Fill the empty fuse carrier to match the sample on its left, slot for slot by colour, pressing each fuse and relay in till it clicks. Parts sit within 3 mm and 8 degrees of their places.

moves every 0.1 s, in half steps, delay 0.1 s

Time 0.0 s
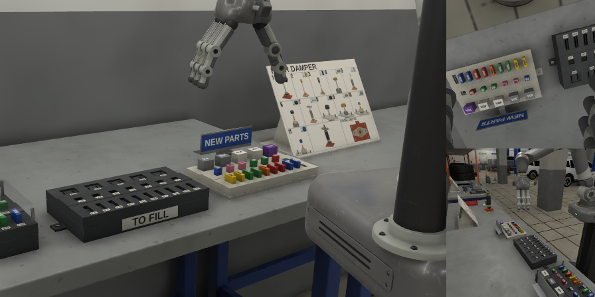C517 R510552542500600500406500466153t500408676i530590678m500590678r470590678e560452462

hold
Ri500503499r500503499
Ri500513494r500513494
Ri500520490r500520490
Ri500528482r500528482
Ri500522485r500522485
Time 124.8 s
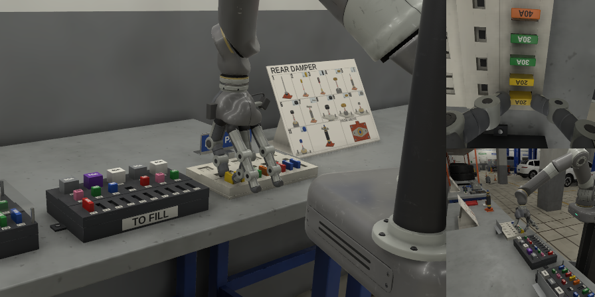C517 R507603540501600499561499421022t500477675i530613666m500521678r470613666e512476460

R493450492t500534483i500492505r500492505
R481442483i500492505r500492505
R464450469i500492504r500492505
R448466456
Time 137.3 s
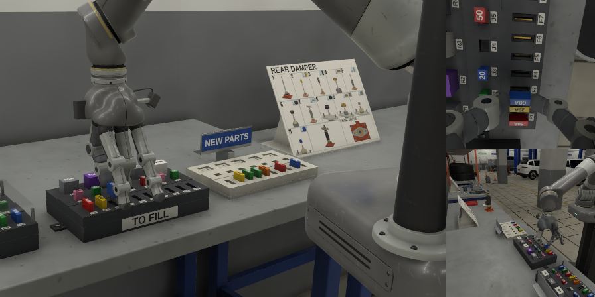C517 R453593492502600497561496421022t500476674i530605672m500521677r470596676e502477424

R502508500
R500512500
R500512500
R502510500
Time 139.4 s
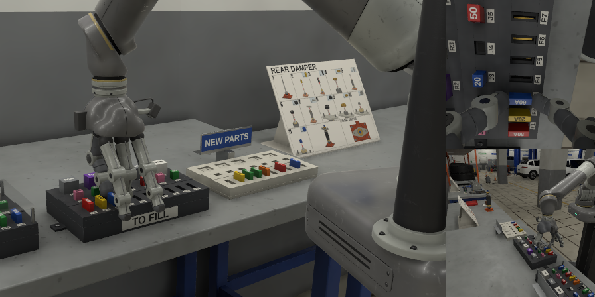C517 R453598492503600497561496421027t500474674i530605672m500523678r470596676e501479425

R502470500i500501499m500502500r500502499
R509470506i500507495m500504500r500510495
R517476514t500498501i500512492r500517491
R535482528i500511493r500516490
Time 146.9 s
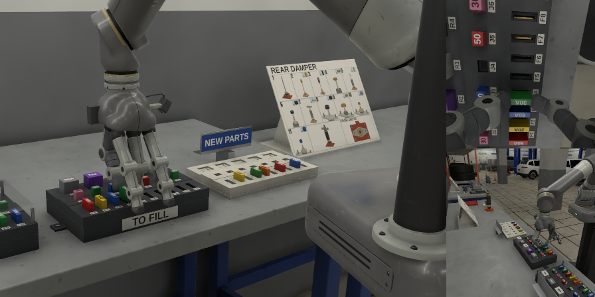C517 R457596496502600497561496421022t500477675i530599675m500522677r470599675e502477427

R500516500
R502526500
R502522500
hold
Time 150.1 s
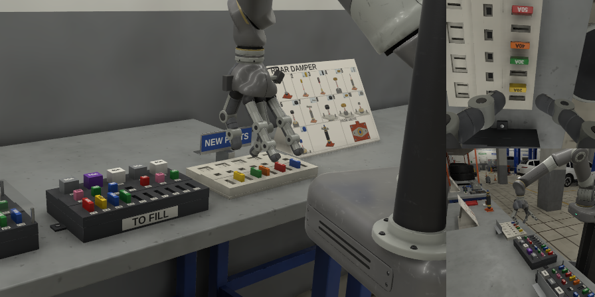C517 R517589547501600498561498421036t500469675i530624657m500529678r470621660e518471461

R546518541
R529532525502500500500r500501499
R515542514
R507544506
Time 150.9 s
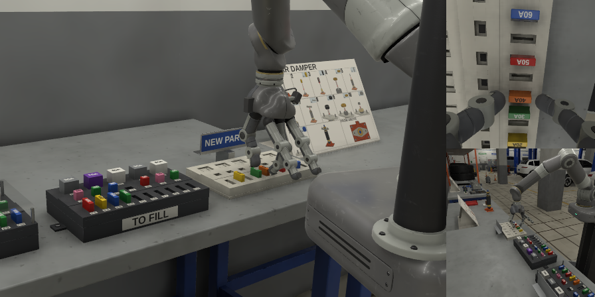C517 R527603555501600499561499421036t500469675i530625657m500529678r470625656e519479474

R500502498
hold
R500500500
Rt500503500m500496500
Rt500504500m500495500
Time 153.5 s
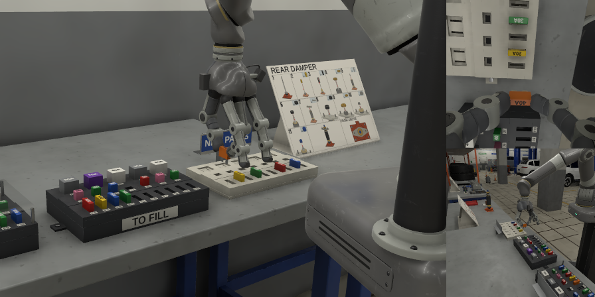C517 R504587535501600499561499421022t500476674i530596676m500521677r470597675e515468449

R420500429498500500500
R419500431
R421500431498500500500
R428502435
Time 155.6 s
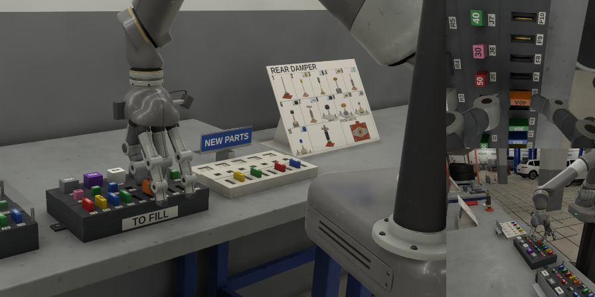C517 R467596503502600497561496421022t500476674i530594676m500521677r470595677e504475431

hold
hold
hold
R502516500
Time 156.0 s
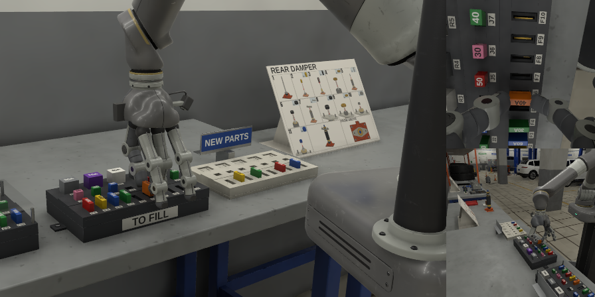C517 R467596503502600497561496421022t500476674i530594676m500521677r470595677e505474431

R502526500
R500522498
R500516500
R502504500
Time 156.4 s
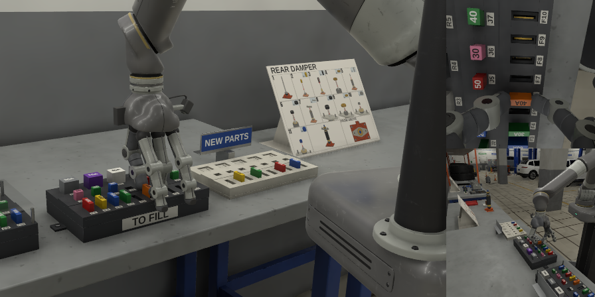C517 R467598503502600497561497421022t500477674i530594676m500521677r470595677e504475432

R502496500
R500494500
hold
hold
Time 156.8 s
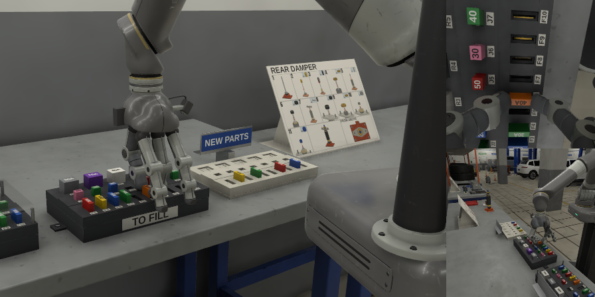C517 R467598503503600497561496421022t500477674i530594676m500521677r470595677e504475432

R502496500t500518493m500471487
Rt500499500m500499500
R500494500t500499500m500501500
R500490500t500498500m500502500
R500480500t500497499m500502499
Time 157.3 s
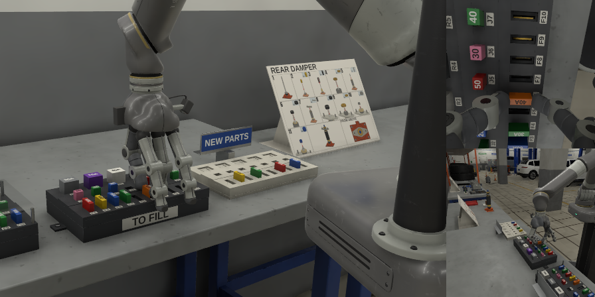C517 R467598503502600497561496421026t500474675i530594676m500523678r470595677e504475432

R502470500t500497500i500502499m500502500r500502499
R509470506t500498500i500510495m500504500r500510495
R517476514t500498501i500516492r500517491
R532484530i500521488r500517490
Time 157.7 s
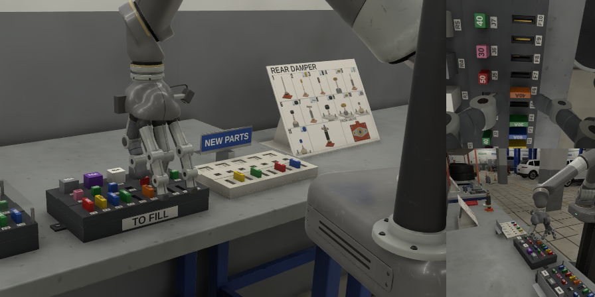C517 R468592504502600497561497421031t500472674i530597675m500526678r470597675e507472431

R546488543t500498501i500516490r500515490
R560492554t500498501i500513490m500501500r500512491
R568496562502500502500i500509493r500511491
R572500565
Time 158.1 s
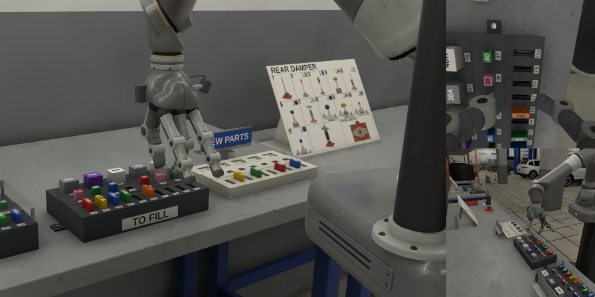C517 R478589513502600497561496421034t500471675i530618663m500528678r470617664e510470436

R572500565i500504497
R572500565r500502498
R572500565502500500500
R570500563
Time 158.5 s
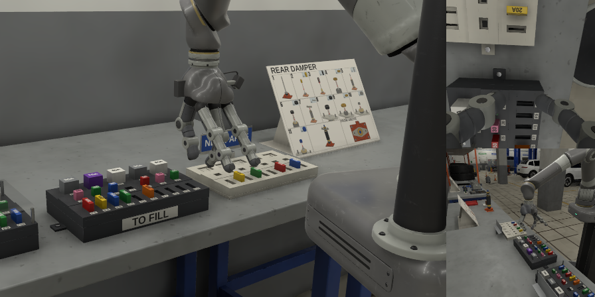C517 R492589526501600498561497421036t500470676i530625657m500528678r470624658e513469447

R567500560
R554508551502500500500
R541518538
R526532522
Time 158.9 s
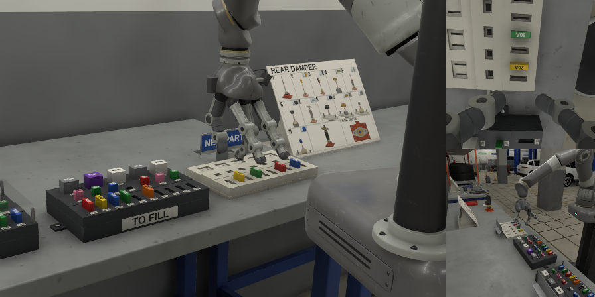C517 R508590540500600498561498421036t500470676i530625657m500529678r470624657e516470457

R513544513
R507546506
R504538501
R500528498
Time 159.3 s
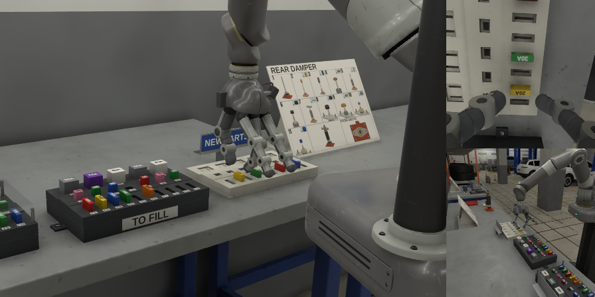C517 R512599544501600499561498421036t500470676i530625657m500529678r470624657e515475463

R500520500
R500510500
R500502500
hold
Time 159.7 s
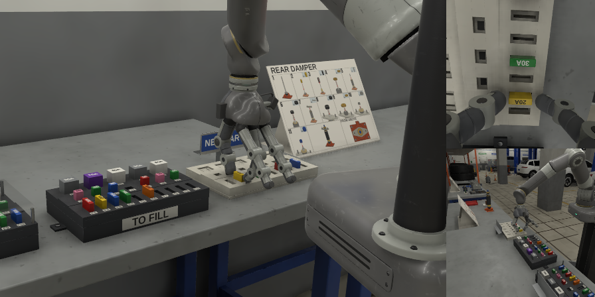C517 R512604544501600499561499421036t500470675i530625657m500529678r470624657e514477464

hold
Rt500504500m500495500
hold
Rm500495500
Rt500504500m500495500
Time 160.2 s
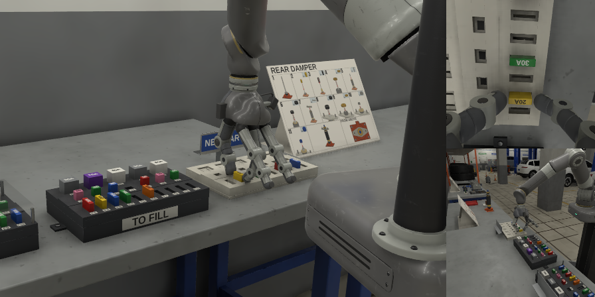C517 R512603544501600499561499421033t500471676i530625657m500527678r470624657e514477464

Rt500504500m500495500
Rt500505499m500491497
Rt500518493i500496503m500471487r500494505
Rt500531485i500493506m500454473r500493506
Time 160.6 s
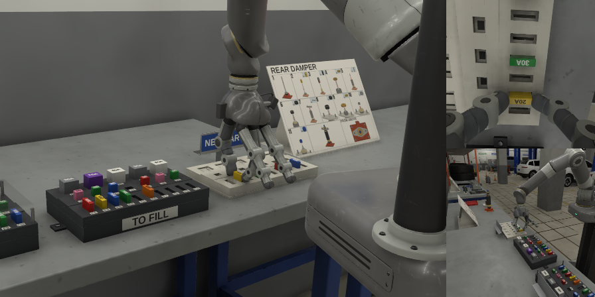C517 R512603544501600499561499421025t500474676i530625657m500522678r470624657e514477464

R500498500t500535482i500492507m500450468r500492506
R500496500t500535482i500492506m500450468r500492506
R500486500t500534483i500492506r500492506
R500470500i500492506r500492505
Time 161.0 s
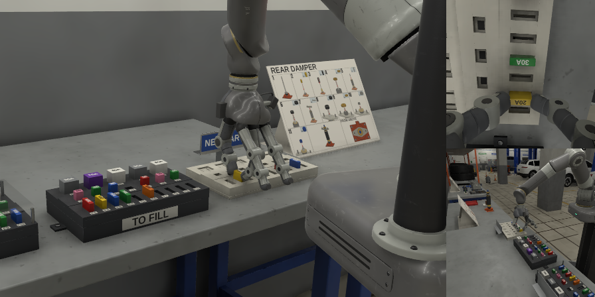C517 R512603544501600499561499421022t500476674i530615665m500521677r470615665e514477464

R497456495i500492505r500492505
R489444487i500492505r500492505
R473446475i500496502r500492505
R457458462i500495503r500492505
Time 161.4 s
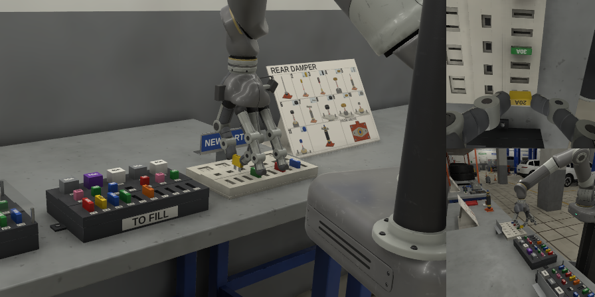C517 R510592542500600499561499421022t500476674i530606671m500521677r470605671e516472460

R442474448498500498500i500495503r500492504
R430488435
R424496428
R422498427r500497501
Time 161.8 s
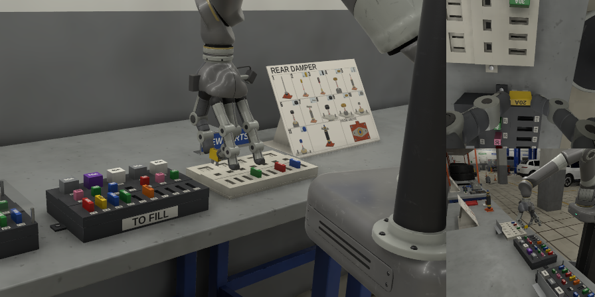C517 R496587529501600499561498421022t500476674i530601674m500521677r470597675e515468449

R423500430498500500500
R425502430
R434504438496500499500
R447506451
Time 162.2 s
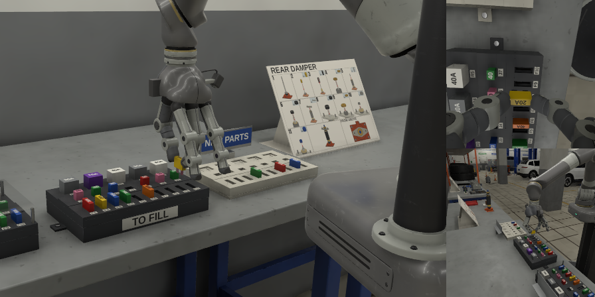C517 R479587514502600498561498421022t500476674i530600674m500521677r470594676e512469437

R464512467
R480518481
R490522490
R497522497
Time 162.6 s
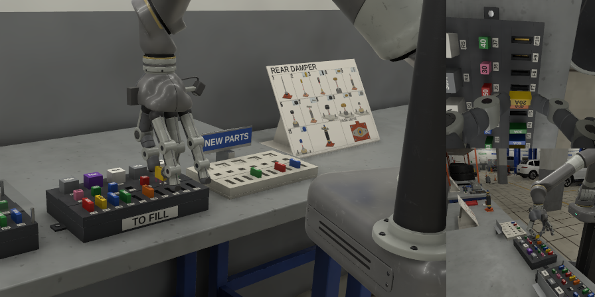C517 R472591507502600497561496421022t500476674i530600674m500521677r470594676e508471433

R500514500
hold
hold
R502504500
R502508500
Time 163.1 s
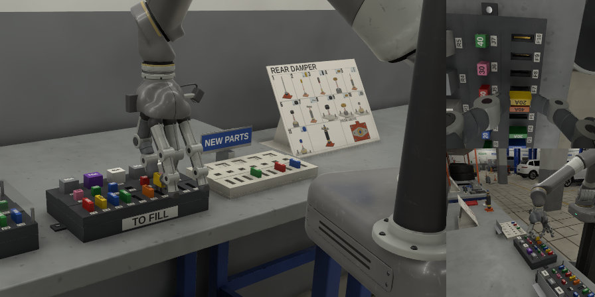C517 R472593507502600497561496421022t500476674i530600674m500521677r470594676e507472433

R500510500
R500512500
R500512500
R502508500
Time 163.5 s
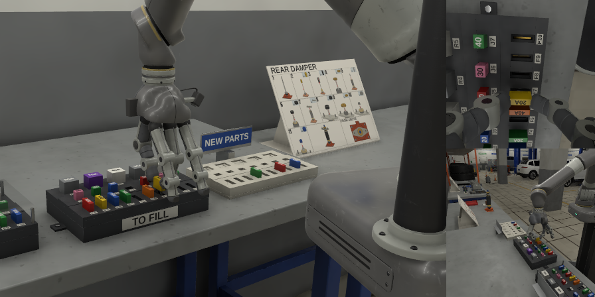C517 R472595507502600497561497421022t500476674i530600674m500521677r470594676e506473434

R502504500
hold
hold
R500516498
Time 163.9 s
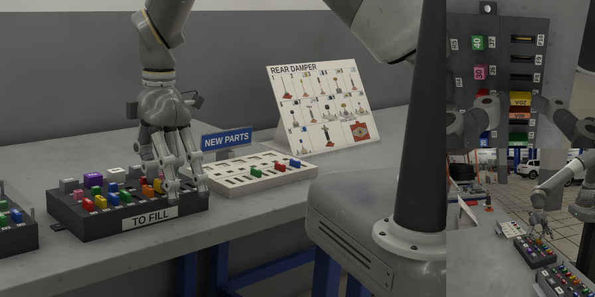C517 R472596507502600497561497421022t500476674i530600674m500521677r470594676e506474434

R500526498
R500522500
R502516500
R502502500
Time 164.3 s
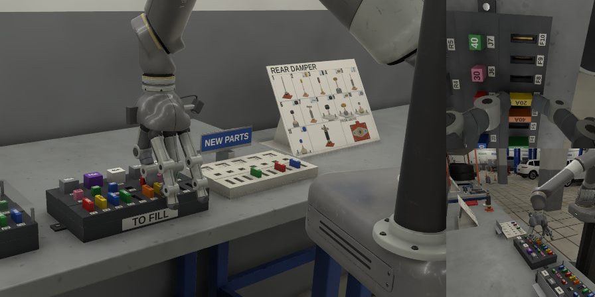C517 R472599507501600497561497421022t500477674i530600674m500522677r470594676e505475434

R502496500
R502494500
hold
hold
R500496500t500518494m500471488
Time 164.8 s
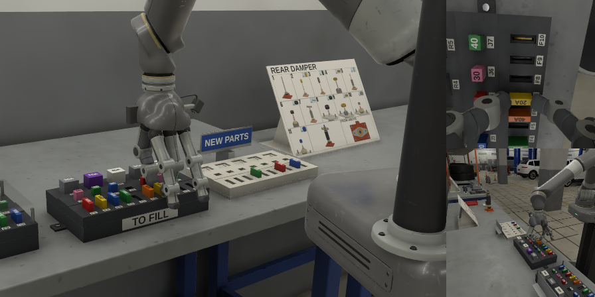C517 R472598507502600497561496421022t500477674i530600674m500521677r470594676e505474434

Rt500500499m500499500
R500494500t500498500m500501500
R500492500t500498500m500502500
R500480500t500498499m500502499
R502468500t500498500
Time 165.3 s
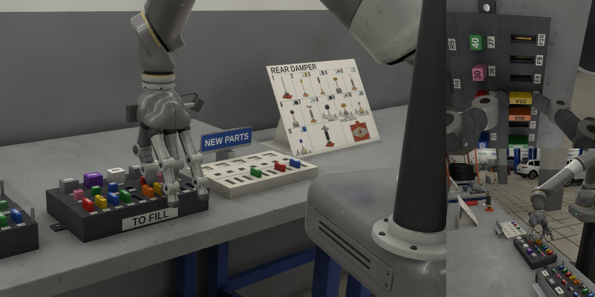C517 R472597507502600497561496421027t500474675i530600674m500524678r470594676e506474434

R509470506i500506497m500503500r500507497
R519476517t500498501i500514491m500503500r500516491
R532482530t500497501r500517491
R548488541i500508494m500502500r500516490
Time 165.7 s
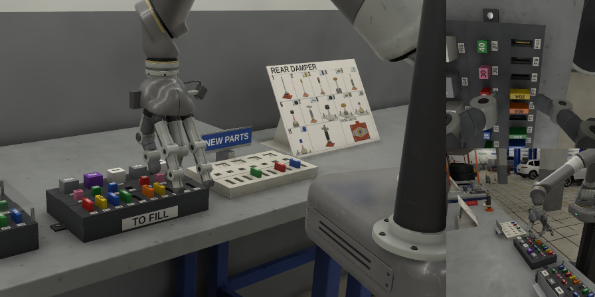C517 R474591509502600497561497421031t500472674i530607671m500526678r470600673e509471434

R564494553t500498501i500514488r500514490
R572498561i500513489r500512491
R575500566502500500500i500513490r500509493
R575500568r500505496
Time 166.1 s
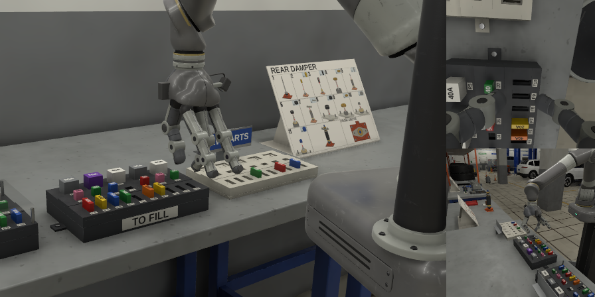C517 R487589520502600497561496421035t500470675i530615665m500528678r470619661e512469441

R575498566i500508493
R575498566i500503497r500501499
R577500566502500500500
R575500566
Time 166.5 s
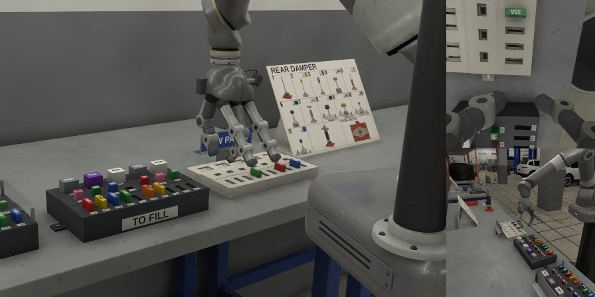C517 R502589533501600498561497421035t500470676i530625657m500528678r470624657e515469453

R575500566
R575500566
R574500564502500500500
R568500560
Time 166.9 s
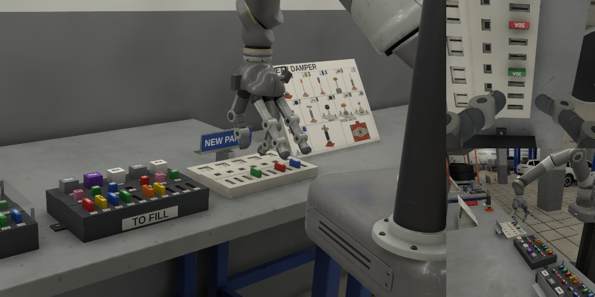C517 R519589548501600498561498421035t500470676i530624657m500528678r470625657e520472465

R557508550
R543520536502500500500
R528534523
R515542514
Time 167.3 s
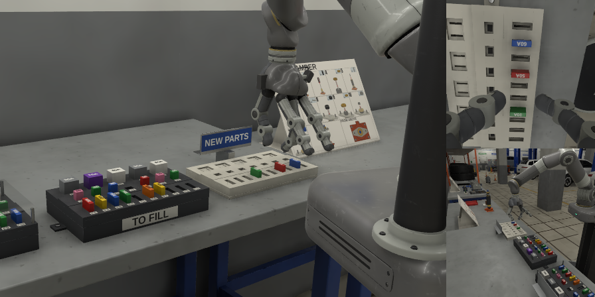C517 R534591561501600498561498421035t500470676i530624657m500528678r470625657e524475475

R507544508
R502540500
R500528498
R498520498
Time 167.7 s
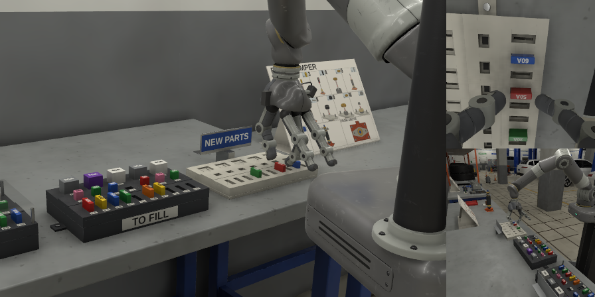C517 R537601563501600499561499421035t500470676i530624657m500528678r470625657e523480480

R500510500
hold
Rt500499500
hold
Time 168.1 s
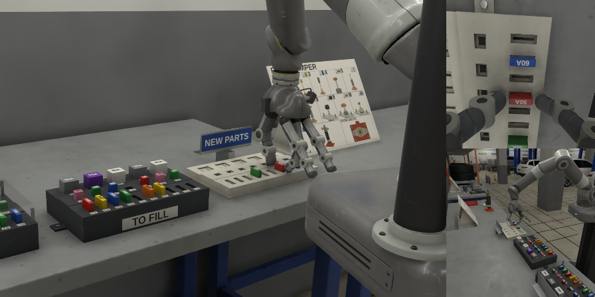C517 R536604563501600499561499421035t500470676i530624657m500528678r470625657e523481481

Rt500503500m500497500
Rt500504500m500496500
hold
Rt500504500m500496500
Rt500504500m500496500
Rt500504500
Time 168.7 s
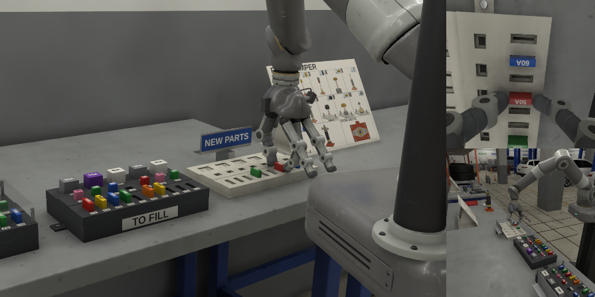C517 R536603563501600499561499421027t500474676i530624657m500524678r470625657e523481481

Rt500506498i500499501m500490497r500499501
Rt500519492i500494505m500470486r500495504
Rt500531485i500493506m500453473r500493506
Rt500534482i500492506m500450469r500493506
Rt500534482i500492506m500450469r500492506
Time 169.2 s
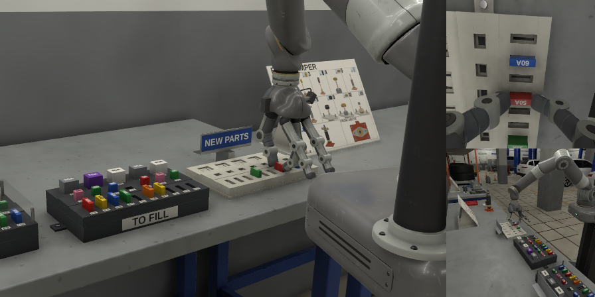C517 R536604563501600499561499421022t500476675i530619661m500522677r470620661e523481481

R500496500t500534483i500492506r500492506
R500492500i500492505r500492506
R500478500t500533484i500492505r500492505
R498464500i500492505r500492505
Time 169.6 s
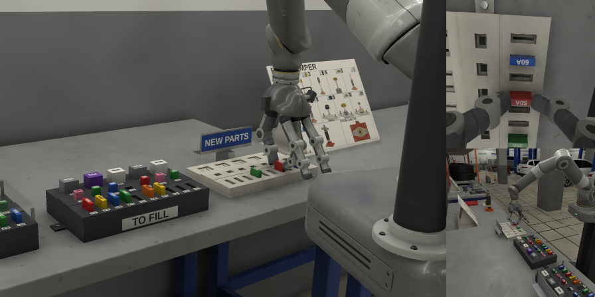C517 R536602563501600499561499421022t500477674i530609668m500522677r470611668e523481481

R492450492i500492505
R481442483i500492505r500493504
R466450470i500492504
R451466454
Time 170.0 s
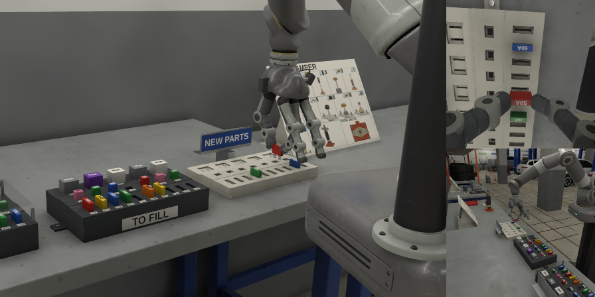C517 R533591560500600500561500421022t500477674i530600674m500522677r470602673e524475475

R433482442
R423492432498500498500i500497501r500498501
R420496429
R420500429496500499500
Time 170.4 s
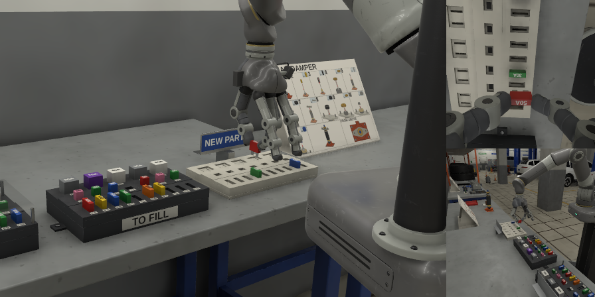C517 R518587547501600500561499421022t500477674i530595676m500522677r470599675e520470462

R420500429
R419500431
R420500429
R420500429498500500500
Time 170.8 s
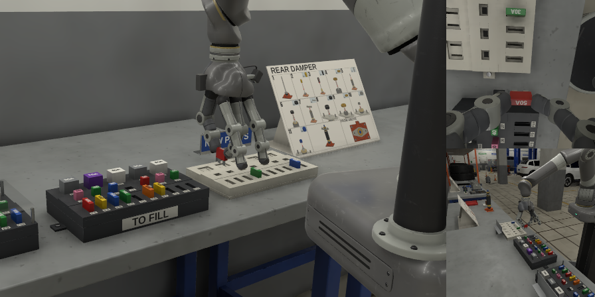C517 R502587533501600498561498421022t500477674i530594676m500522677r470599675e516468450

R423500432
R428502437
R438506445498500500500
R454510459
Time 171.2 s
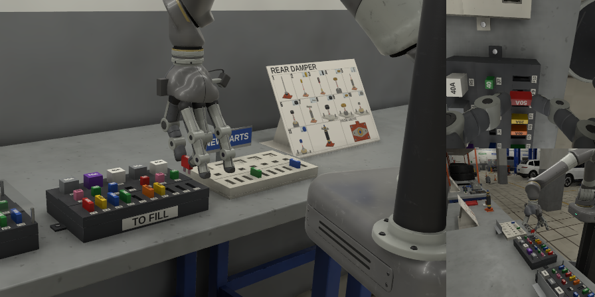C517 R483587516502600498561497421022t500477674i530594676m500522677r470599675e512468438

R471516475
R485520486
R495520495
R500518500
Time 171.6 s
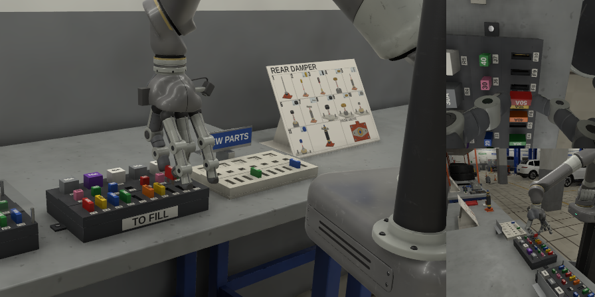C517 R477591511502600497561496421022t500477674i530594676m500522677r470599675e509471435

R500512500
hold
hold
hold
R502502500
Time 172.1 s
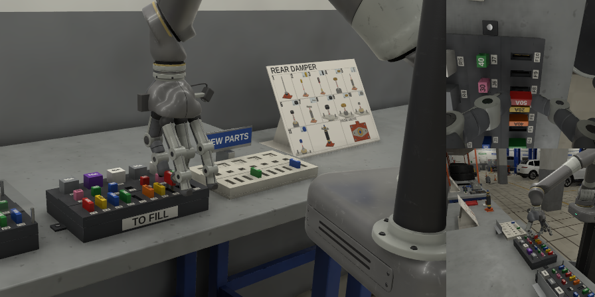C517 R477593511502600497561497421022t500477674i530594676m500522677r470599675e508472435

R502506500
R500510502
R500512502
R502510500
